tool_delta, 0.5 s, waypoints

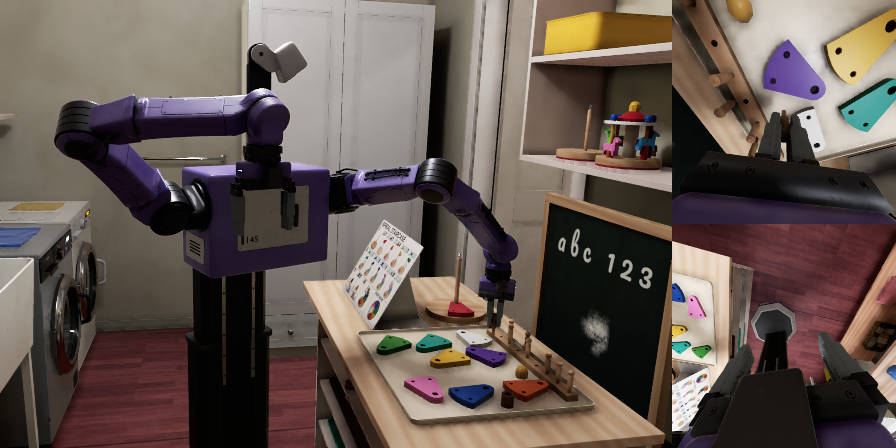R -131 246 1136, 0 100 0, -81 0 -59, 94. L 466 607 1623, 0 100 0, -95 0 32, 14. Base. Camera 1505, 1 21 98, 100 -3 0

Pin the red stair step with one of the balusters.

R500500500 L338617499499498498486 B500500500
